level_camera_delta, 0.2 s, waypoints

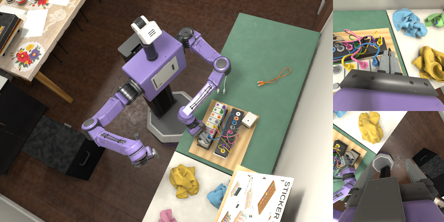R -311 1280 254, 0 100 0, -92 0 -40, 94. L -21 1524 406, 52 64 -57, -74 -1 -68, 6. Base. Camera 2490, -15 92 36, 99 17 0

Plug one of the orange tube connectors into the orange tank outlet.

R502501495500500500500 L503504496501500501495 B500500499
